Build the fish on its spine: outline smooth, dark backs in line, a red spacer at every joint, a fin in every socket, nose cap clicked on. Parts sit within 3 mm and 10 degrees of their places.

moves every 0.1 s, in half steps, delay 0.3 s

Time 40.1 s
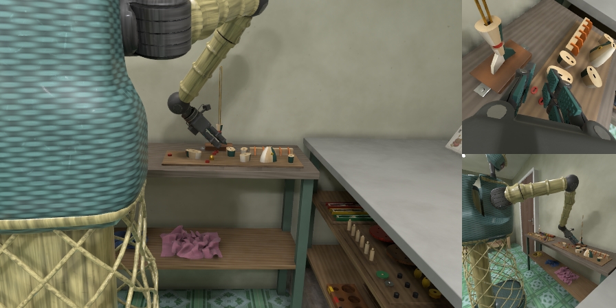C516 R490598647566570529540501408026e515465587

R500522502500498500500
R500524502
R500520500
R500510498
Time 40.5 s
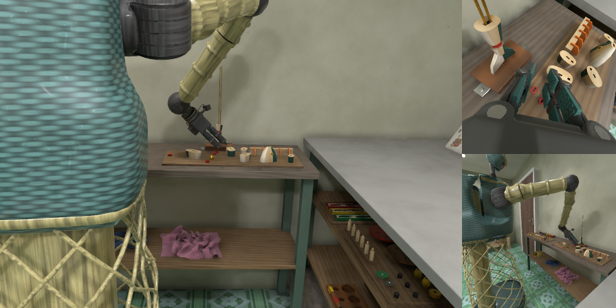C516 R490599647566570529540501408026e515466588

hold
hold
R500500500500500500474
hold
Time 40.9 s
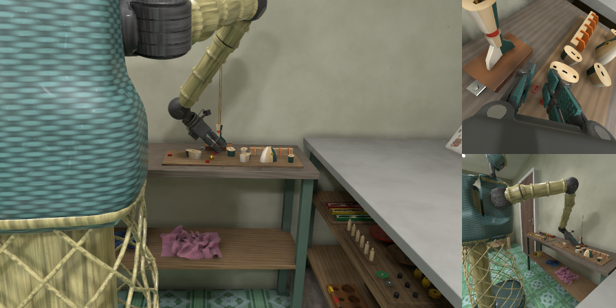C516 R491603647565570530541501409026e514469589

hold
hold
hold
hold
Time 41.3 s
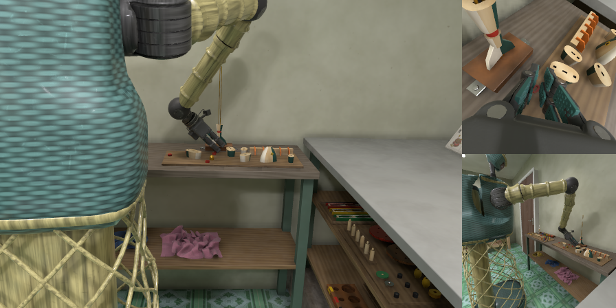C516 R491603647565570530541501409013e514469589

R498476500
R498450500
R500420500
R500402500e527436471
R500392504e528434466
R503392508500498498500e524432465
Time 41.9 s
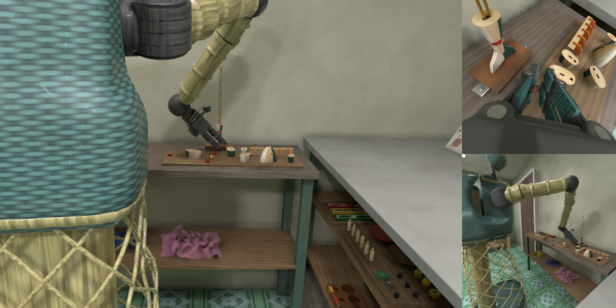C516 R490598647565570530541501409013e515465587

R503390510
R503392510
R501392512500498500500
R503392512
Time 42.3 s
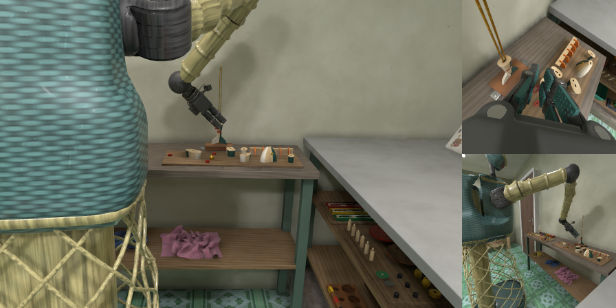C516 R491575648565570531542501409013e521450580

R505392511e519450459
R504392514500498498500e517454460
R504392514
R502392514
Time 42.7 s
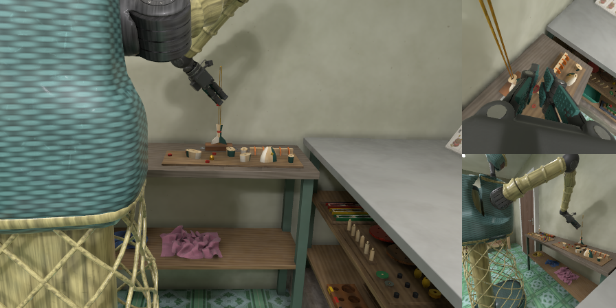C516 R492552650564570532543501410013e525436571

R502396520500498500500
R502406532
R500436552500498500500
R496466569
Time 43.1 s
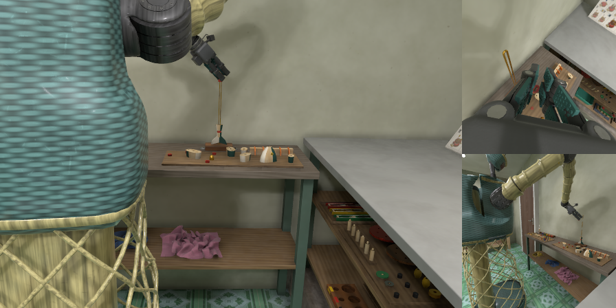C516 R493528653564570532544501410013e528425562

R494488563
R495498543502498498500e485514522
R498498516
R500498502
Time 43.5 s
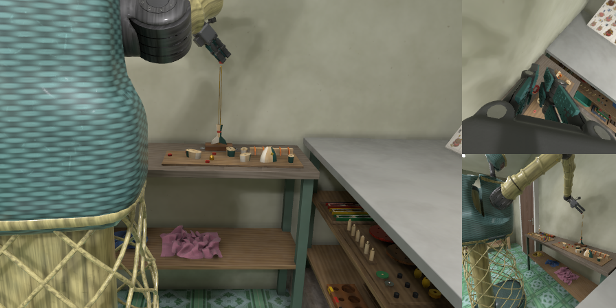C516 R493513664563570533546500411013e525421561

hold
hold
hold
hold
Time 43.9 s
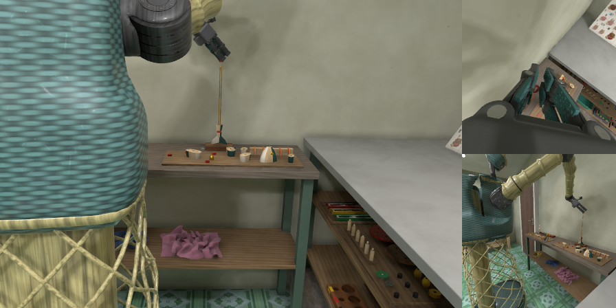C516 R492512669564569534546501411013e523423564

R500506500500506500500
R500512500502510502500
R498518500
R498518498500502500500
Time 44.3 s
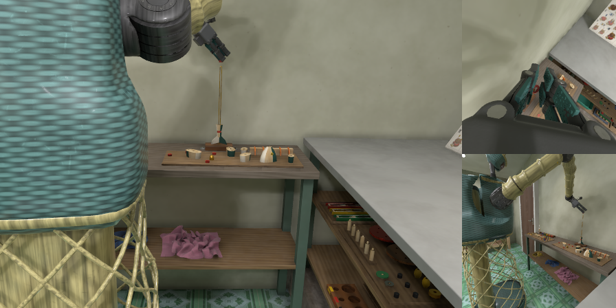C516 R492512669564569534546501411013e523423564

R500514498500502500500
R500512500
hold
hold
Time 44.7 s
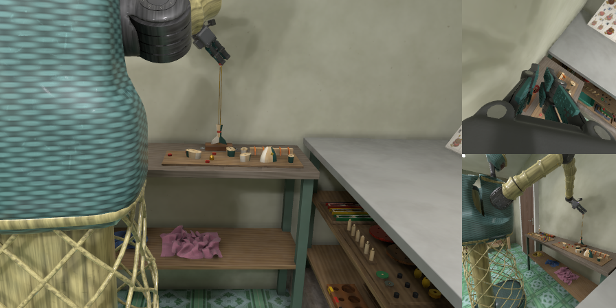C516 R492516669565570531542502409013e521424566

hold
R498518498
R498540500
R500562500
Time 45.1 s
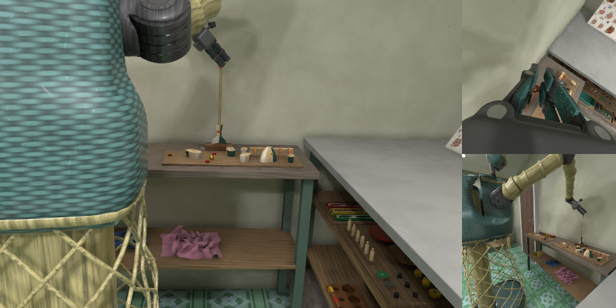C516 R493518670565570531541502409013e521425567

R500576500
R500584500
R498582500
R498582498
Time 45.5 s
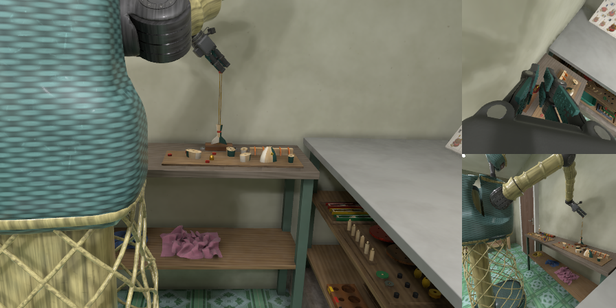C516 R493526670565570531541502409013e520428569

R500584500
R500584500e495550527
R498582500
R498582498
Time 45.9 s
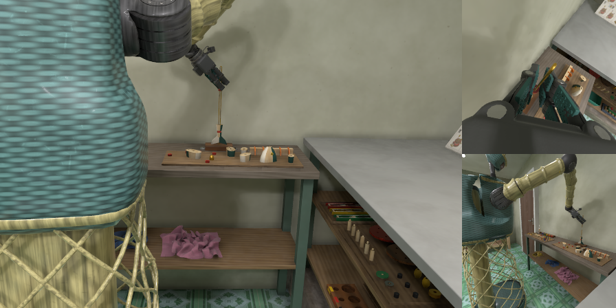C516 R492544670565570531541502409012e518437575

R498580498
R498572500
R500560500
R500542498
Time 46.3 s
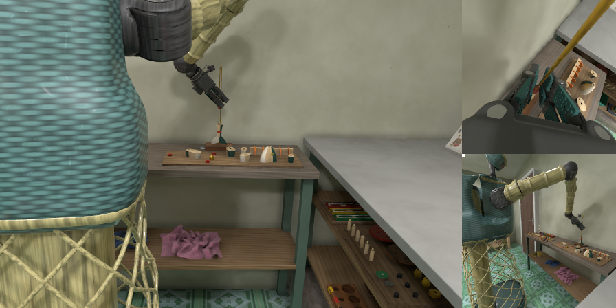C516 R493563670565570531541502409012e516447581

R498526498500500500514
R498512498
hold
hold
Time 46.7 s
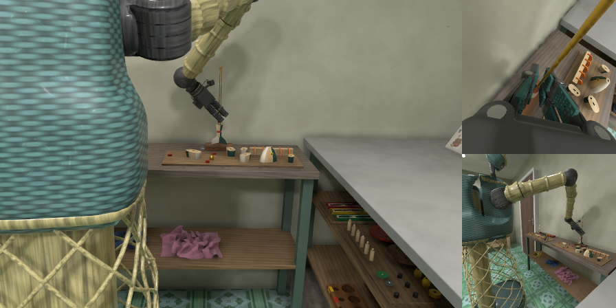C516 R493576670565570531541502409012e513455585

hold
hold
R481492490
R457486481
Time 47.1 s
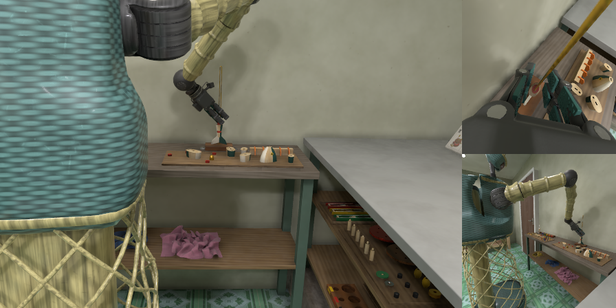C516 R493578669565570531541501409027e513456586

R438478469500498500500
R432474458500496500500e486476498
R462474452500492502500
R506480449498486502503
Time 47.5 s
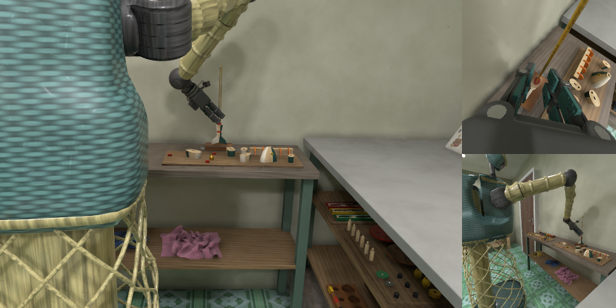C516 R488577668565570531541502409027e511455586

R552488447498480502500
R581492450498476502503
R590494449496474502500
R590494449496472502500e611486420
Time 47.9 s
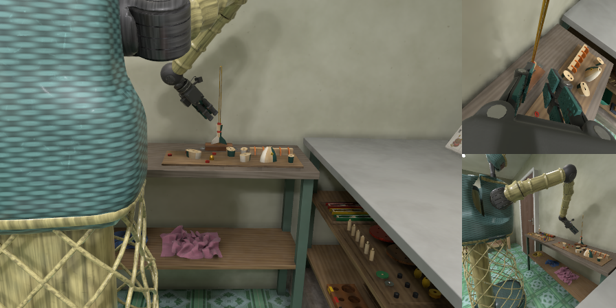C516 R481572657562570535547502412029e513448583

R593496450498474502500e612494412
R597502452498474502503e609500406
R597510454496474502500e603508403
R596518458496472502500e595516402
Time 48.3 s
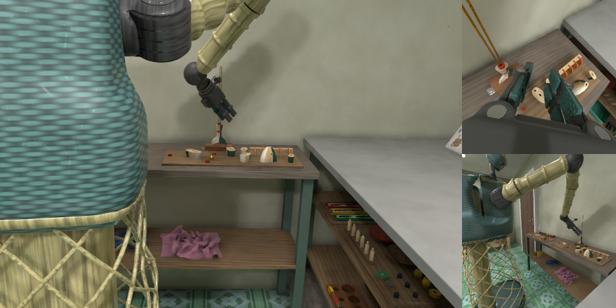C516 R499570646552572545564501423032e535443568

R594526464496472500500e589526403
R593532469496474500500
R591540471496474500500
R592546475498474500500
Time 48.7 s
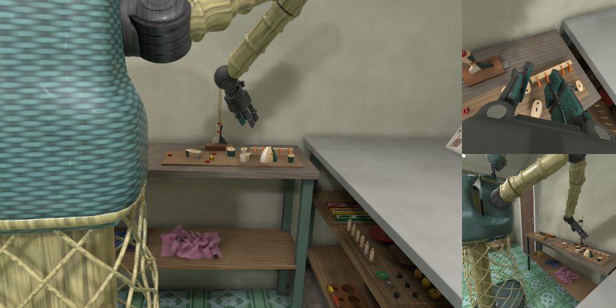C516 R523574635538575555581502441035e558445546

R592548477498474500500e551538425
R590548477496474502500e542532432
R580542478496476500500e530522448
R568536482498480500500
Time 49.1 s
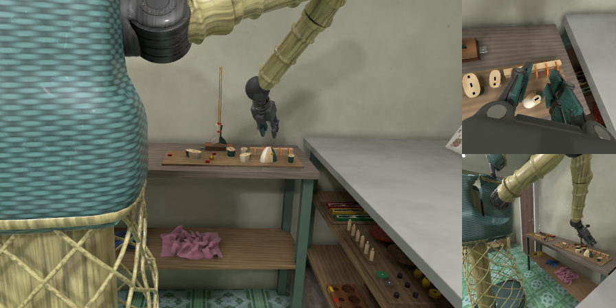C516 R543583629526576559591501459035e573452527

R549526488498486500500
R529516490498492498500
R511504495500496498500
hold
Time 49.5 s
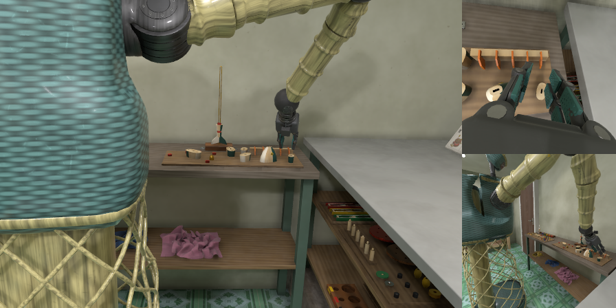C516 R560593625514578561597502475035e580458515

hold
hold
hold
hold
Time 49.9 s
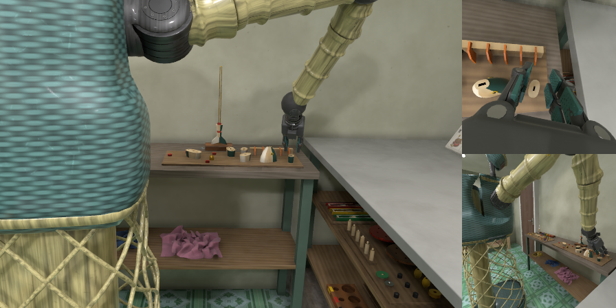C516 R563594624513578562598502478035e581458514

R500518500
R502534502
R502538502
R502530502
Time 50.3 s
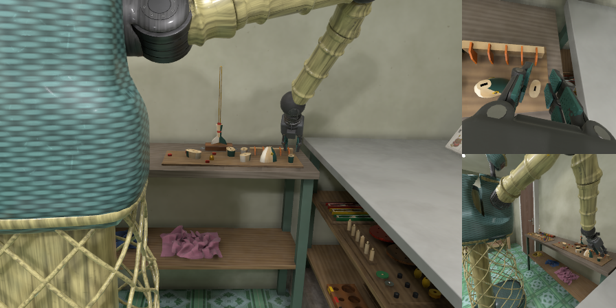C516 R563594624513578562597501478035e581458514

R502516500
R498500498
hold
R494496499500500500465
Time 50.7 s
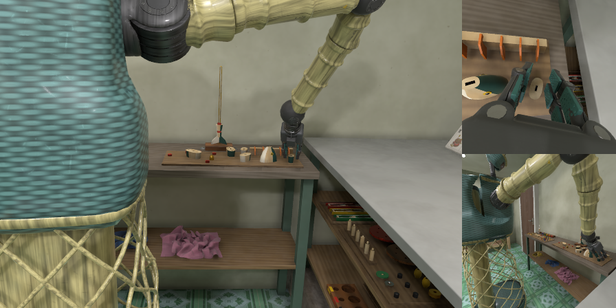C516 R563602625513578561597501478035e582465515

hold
hold
hold
hold
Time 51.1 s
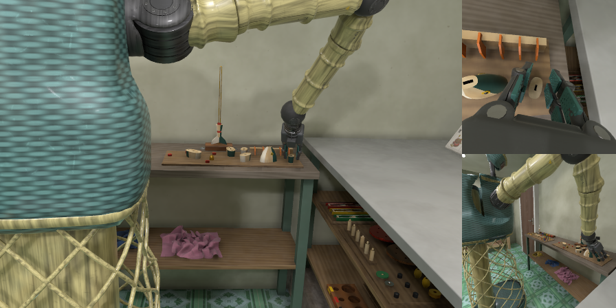C516 R563602624513578561597502478030e582465515

hold
R500500500
Re503510496
hold
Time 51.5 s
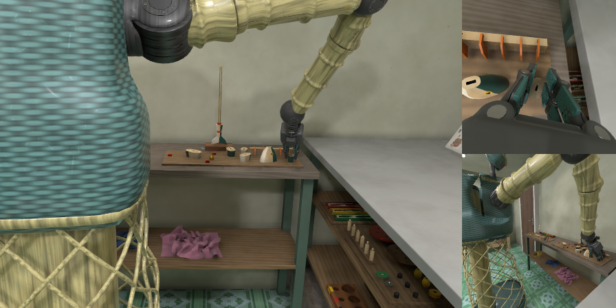C516 R563601624513578561597501478022e582465515

hold
hold
hold
R494476501
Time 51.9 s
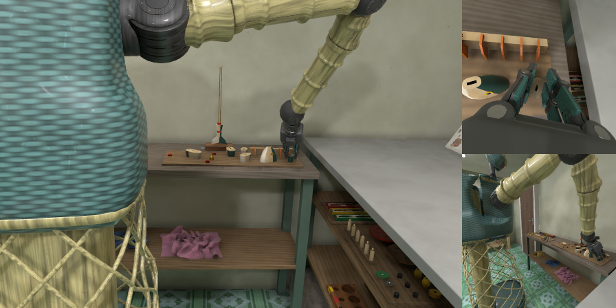C516 R563601624513578561597501478022e583466515

R490452503500498500500
R477434511500486500500
R460428521500474498500
R449430528500468498500
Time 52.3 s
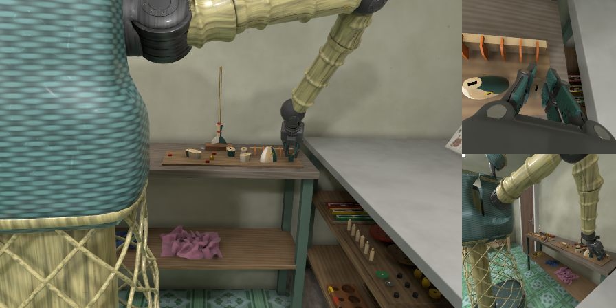C516 R563599625512578562597502478022e583465514

R445432531498464500500
R445434529498462500500
R447436531500464500500
R447438531500464500500
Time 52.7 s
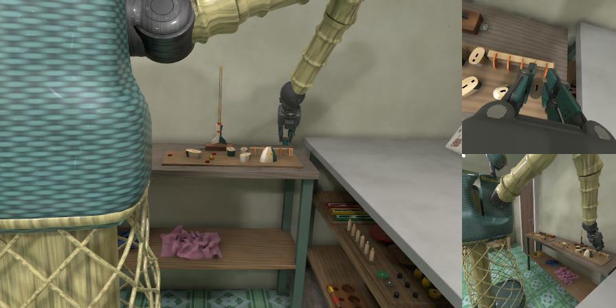C516 R555584630500578563600501498022e577449518

R449438530500462500500
R452438532500462500500
R457440531500464502500
R455440530500464502500e464464520
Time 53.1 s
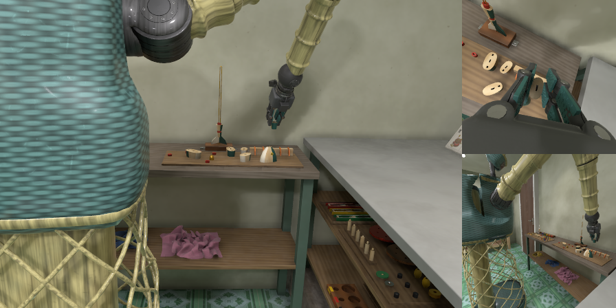C516 R543569636483578560597501526022e567434524

R449438528500462500500e460464523
R445434529500462500500e462468523
R443434531500464500500e466476522
R445436529500464500500e470482522
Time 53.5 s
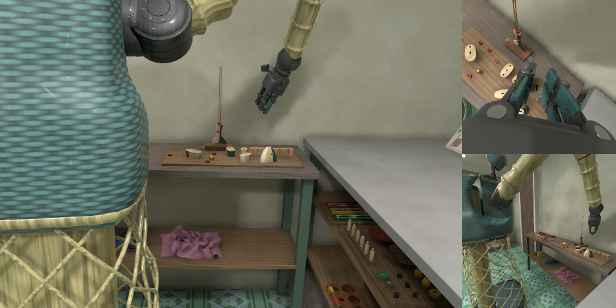C516 R533556643467578553586501552022e559425528

R449436528500464500500e473486523
R453438530500464502500e473488523
R453440530500462502500e471492528
R449436530500462500500
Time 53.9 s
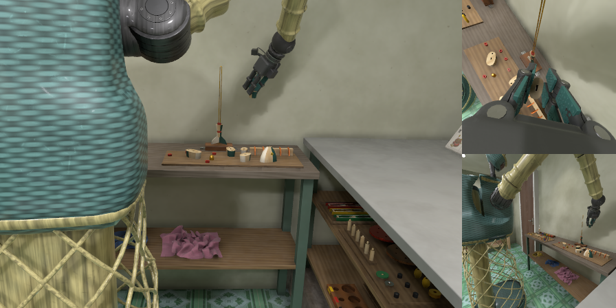C516 R521541650453578542568501574022e551419534

R447436529500464500500
R447434529500464500500
R449436528500464502500
R449440528500464502500
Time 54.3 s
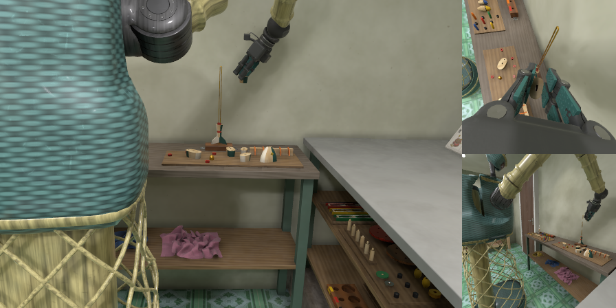C516 R511527656443578527544501590022e544416540

R449444530500464500500
R445452531500466500500
R445464529500470502500
R459480523500478502500
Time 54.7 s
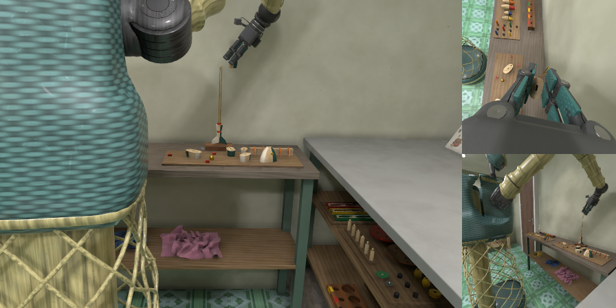C516 R500514663438578510517501598022e537416548

R476490515500486502500
R489496505
hold
R498498498
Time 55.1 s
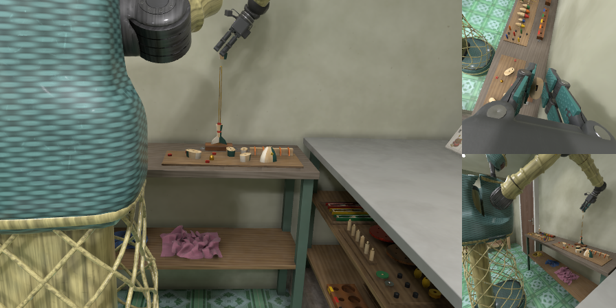C516 R490507668437578497497502600022e529419557

hold
R498502500
R498514498500498498500
R498526498
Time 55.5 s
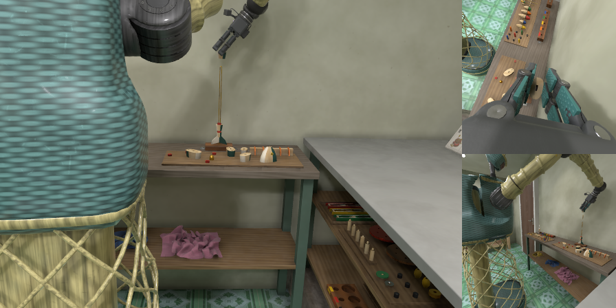C516 R489507669436577496496501600022e528420559

R498530500e493508509
R498530500e495506509
R498522500e501508506
R498514498
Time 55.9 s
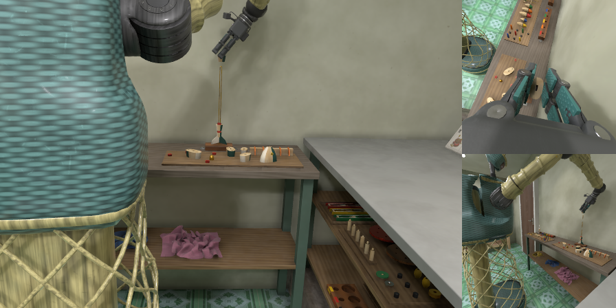C516 R489511669437578496495502600022e527421560

R500508498
hold
hold
hold
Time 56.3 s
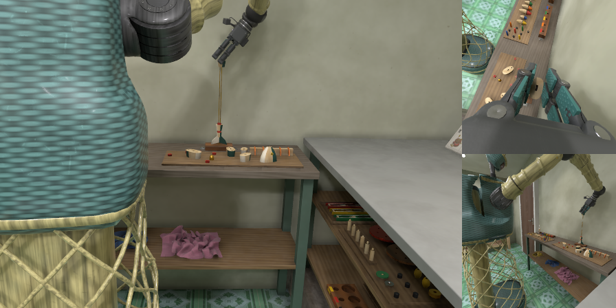C516 R489515669437578496495501600022e527423561

R498522498
R498548500
R500572500
R500586500
R498592500
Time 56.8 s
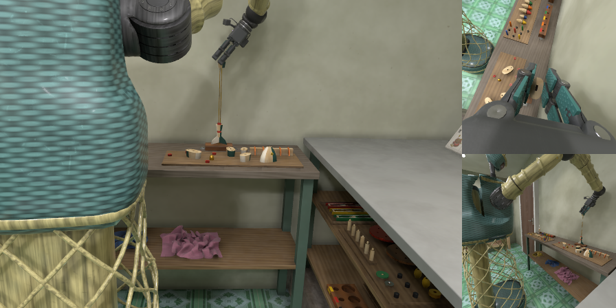C516 R489517669437578496495501600022e527424562

R498592500
R498592500502500498500
R500592500e497546527
R500592500e497548527
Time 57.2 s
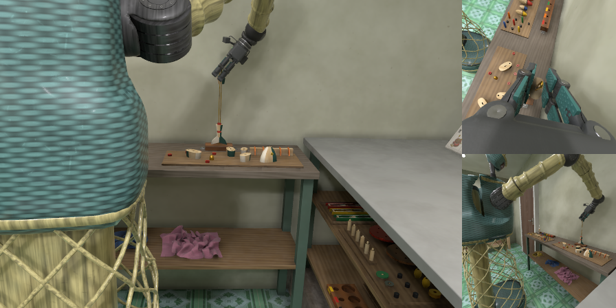C516 R489535669437577495495502600022e529433567

R500592500e499552524
R500584500
R500572500
R498552500
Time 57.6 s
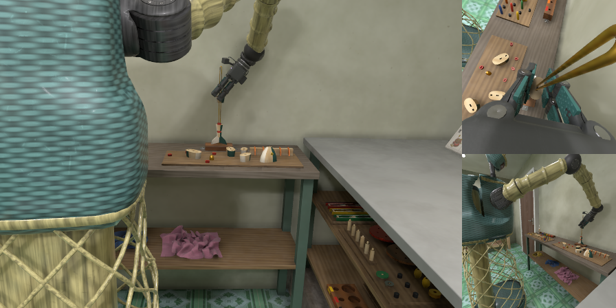C516 R489553669438578495495501600022e529444573

R498532500500500500513
R498514500
hold
R500498498
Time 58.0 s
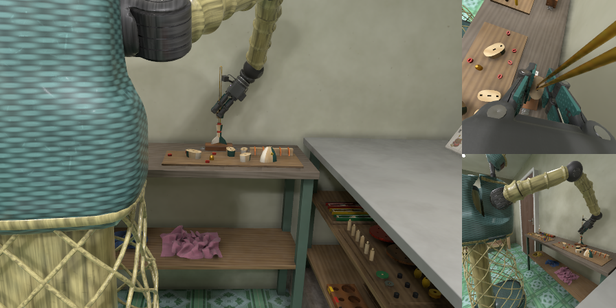C516 R489572669438578496495501600022e529454577

hold
hold
hold
R516492502
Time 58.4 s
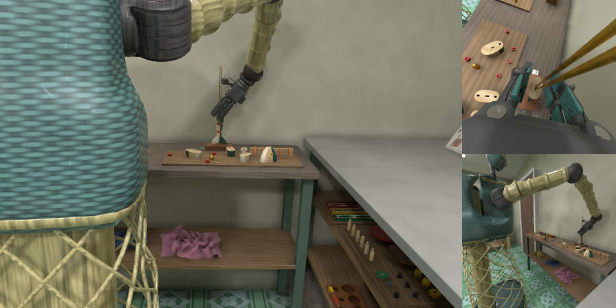C516 R489574669438578496495501600035e529455577

R538486501
R558482499
R564482496500502500497
R548490480500504500500
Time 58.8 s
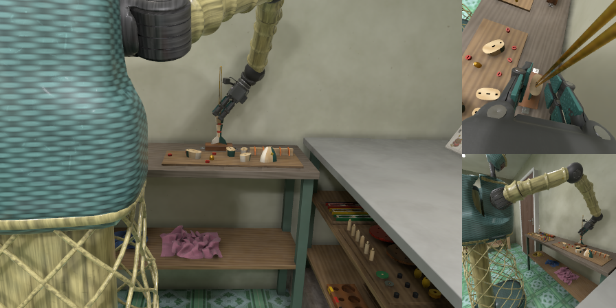C516 R492573670438578496495501600035e529455577

R525502455500506500496
R502516431500508500500e536468461
R484528419500510500497e533468460
R468542421500512500500
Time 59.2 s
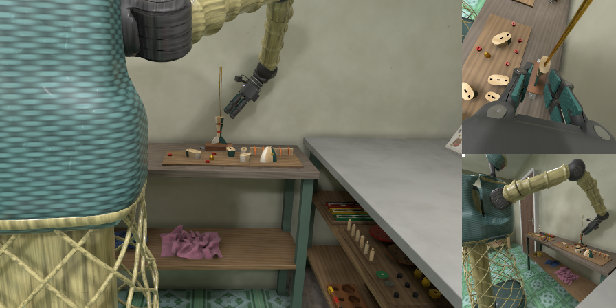C516 R503571666437578497497501600030e535455573

R461554430500514500500
R453562447500512500500
R447568462500512500500
R448566472498510500500
